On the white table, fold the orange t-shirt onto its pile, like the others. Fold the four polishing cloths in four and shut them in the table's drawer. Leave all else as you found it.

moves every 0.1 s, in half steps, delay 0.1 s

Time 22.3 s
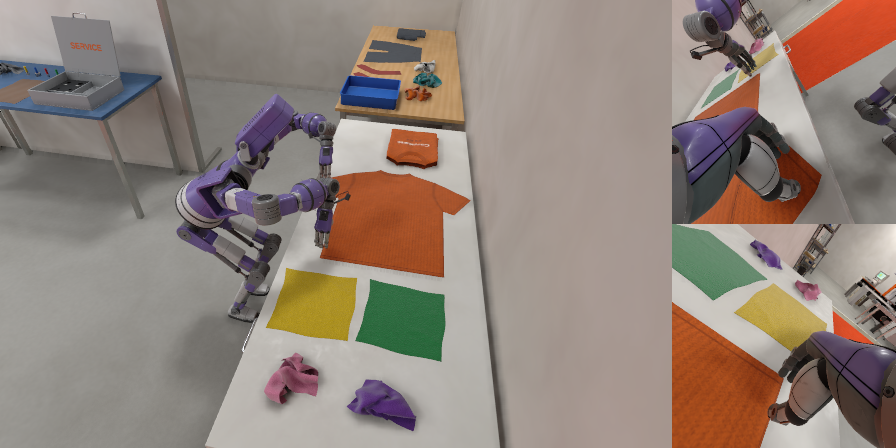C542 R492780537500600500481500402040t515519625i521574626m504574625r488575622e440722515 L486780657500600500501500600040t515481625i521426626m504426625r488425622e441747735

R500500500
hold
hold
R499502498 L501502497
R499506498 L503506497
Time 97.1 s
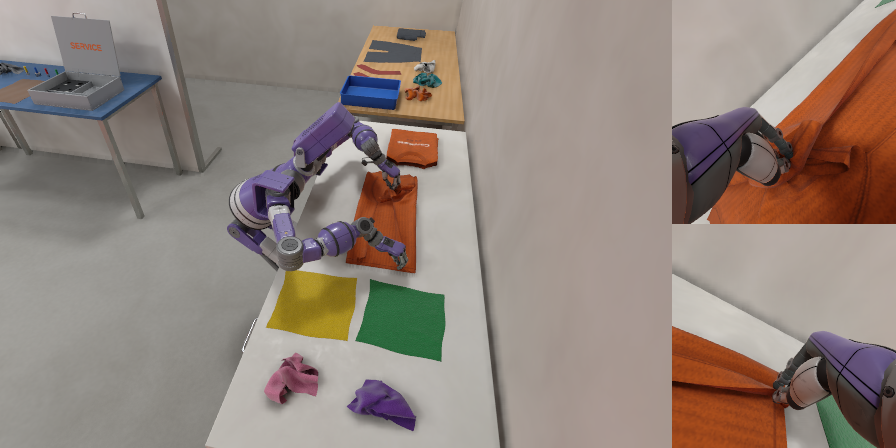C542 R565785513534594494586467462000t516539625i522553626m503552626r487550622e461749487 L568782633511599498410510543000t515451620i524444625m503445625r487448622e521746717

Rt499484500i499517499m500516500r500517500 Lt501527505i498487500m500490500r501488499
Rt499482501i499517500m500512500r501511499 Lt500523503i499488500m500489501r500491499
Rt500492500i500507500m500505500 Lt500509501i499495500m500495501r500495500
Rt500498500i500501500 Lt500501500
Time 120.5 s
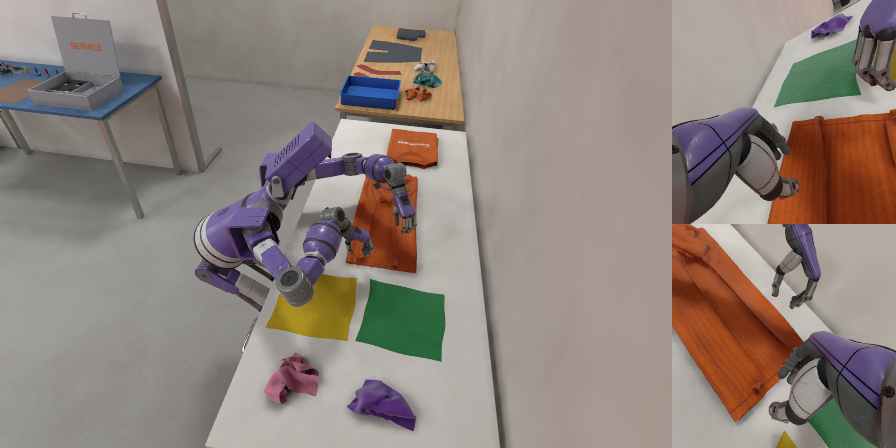C542 R522772516500600500597500526035t515522624i521572625m504572625r488573622e470737440 L568767540501600500461500592035t515478624i521429626m504428625r487428622e521744621

R497522520500484500500 L514524422501514502500
R497528520500486500500 L512538428500512500500
R498534518500488500500 L511548432499512498500e504514437
R497538516500490500500 L509554437499510498500e502516442
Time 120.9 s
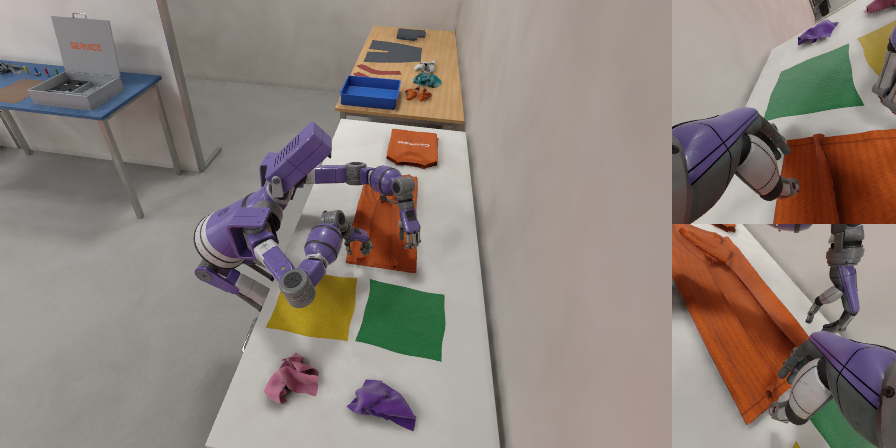C542 R521778520500600500593500536035t515522624i521572625m504572625r488573622e472740441 L570775524500600501471499596035t515478624i521429626m504428625r487428622e523746605

R499534513500492500500 L508552446500508500500e498518448
R500526511500494500500 L504542460500506500500e496516461
R501518508500496500500 L503526473499504498500
R500510504 L501512487
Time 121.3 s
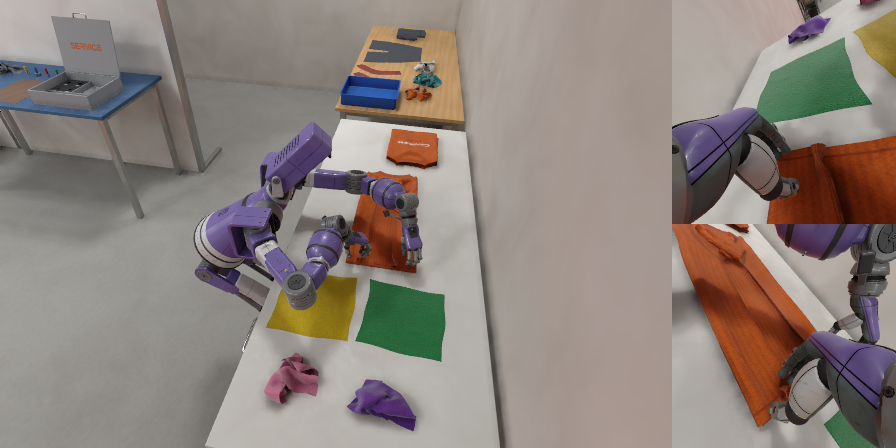C542 R521784522500600500591500540035t515522624i521572625m504572625r488573622e473743442 L571784515500600501475499597035t515478624i521429626m504428625r487428622e523749595

hold
L500500500
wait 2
R500502500 L500502500
R500504500 L502504499
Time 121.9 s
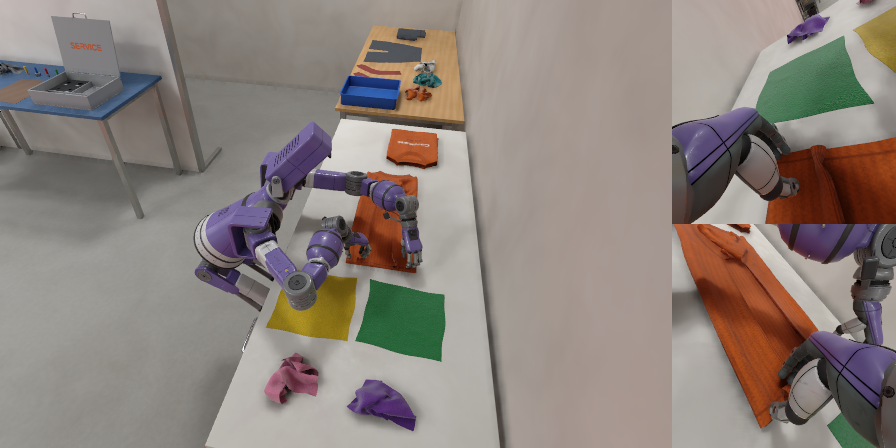C542 R521784523500600500591500541035t515522624i521572625m504572625r488573622e473744442 L571784515500600500475500597035t515478624i521429626m504428625r487428622e523750595

R498508501 L502508499
R497512499 L502512499
R497514499 L500514500
R500512500 L499514498
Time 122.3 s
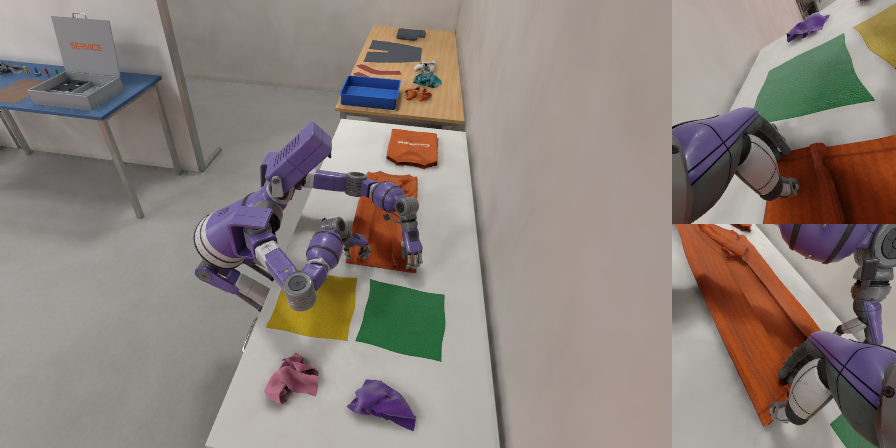C542 R521787523500600500591500541035t515522624i521572625m504572625r488573622e473745441 L572787514500600500475500597035t515478624i521429626m504428625r487428622e523751595

R500510500 L499510498
L502508499
hold
hold
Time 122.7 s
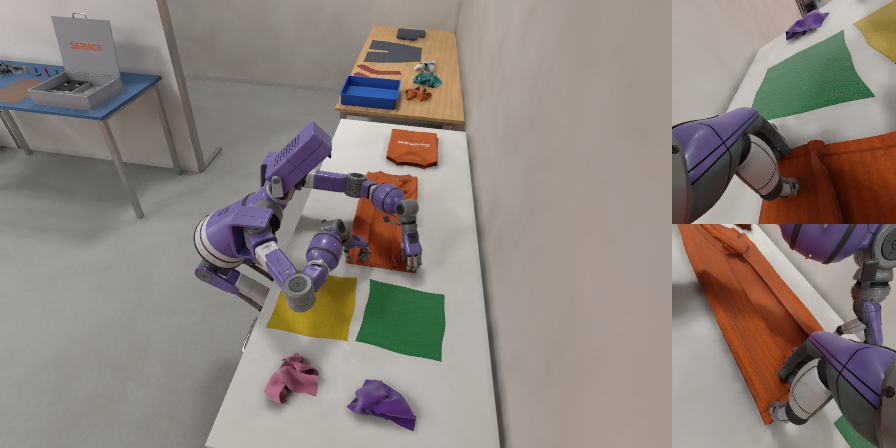C542 R520788523500600500591500541035t515522624i521572625m504572625r488573622e473745441 L572788514500600500475500597035t515478624i521429626m504428625r487428622e523752595

R500502500
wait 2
R500502500 L500502500
R500504500 L500504500
L500506500
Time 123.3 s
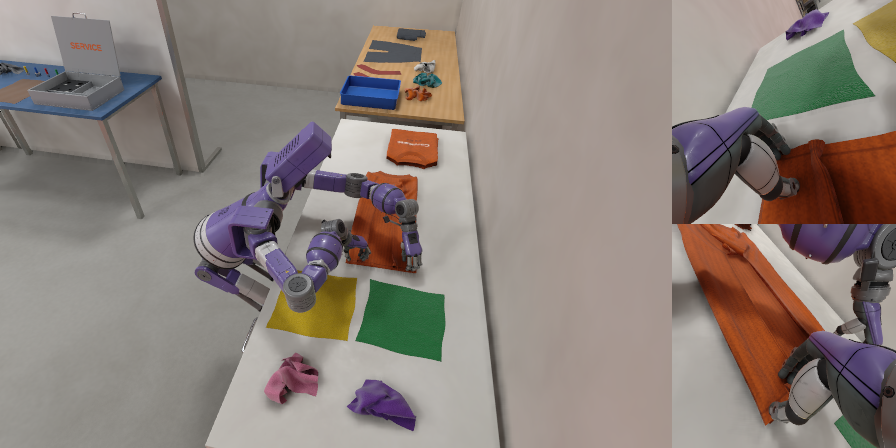C542 R521788523500600500591500541035t515522624i521572625m504572625r488573622e473746441 L572789514500600500475500597035t515478624i521429626m504428625r487428622e523752595

R500504500 L500506500
L500506500
R500504500t501499500
Li499499500
R500504500m501501501
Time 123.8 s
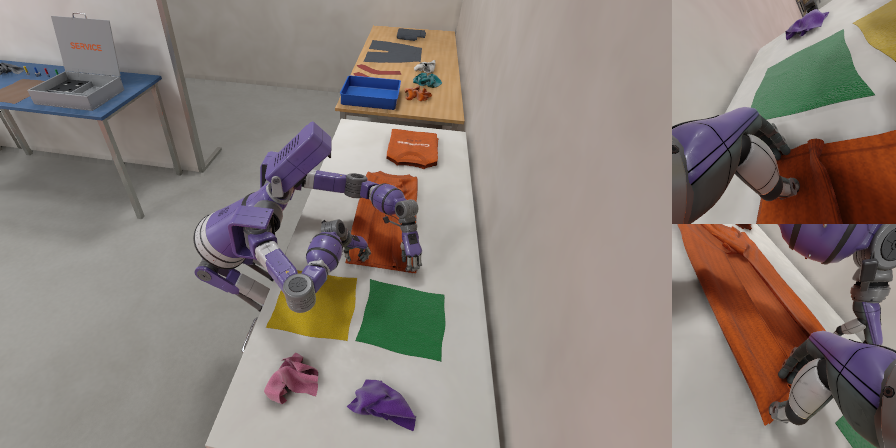C542 R521789523500600500591500541034t515522624i521572625m504571625r488573621e473746441 L572789514501600500475500597035t515478624i521429625m504428625r487428622e523753595

hold
Rt500499501
Rm500502501
Lt501500500
Li500498500m500501500
Rt501498500
Li501498500
Rt500501500m500499500r500499500 Lt500499500i501500500m500501500r500501500
Rt500505500i500496500m500495500r500495500 L501506502t500495500i500504500m500505500r500505500
R503504501 L500506504
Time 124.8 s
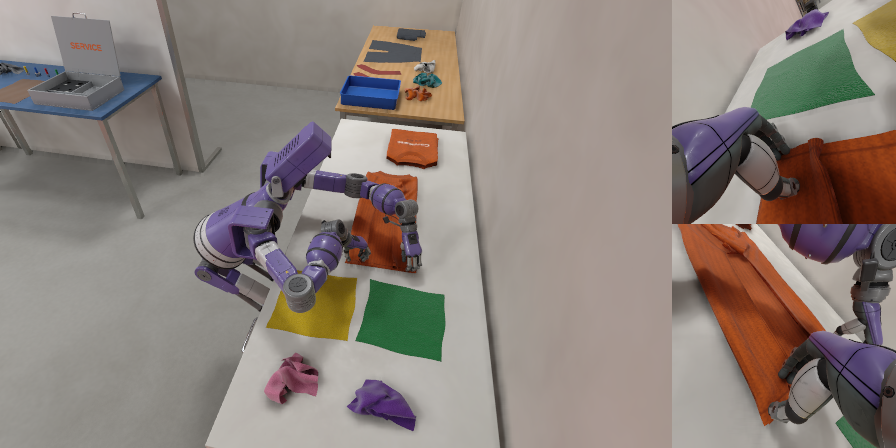C542 R521789523500600500591500541033t515523625i521571625m504571625r488571622e473746441 L572789514501600500475500597033t515477624i521429625m504430625r487429622e523753595

R503506501t500506500i500496500m500495500r500495500 Lt500495500i500504500m500505500r500505500
R505506502t500506500i500495500m500495500r500495500 L500508506t500495500i500504500m500505500r500505500
Rt500506500m500495500r500495500 L500508506t500495500i500504500m500505500r500505500
R503506503t500506499i500495500m500495500r500495500 L500508506t500495500i500504500m500505500r500505500
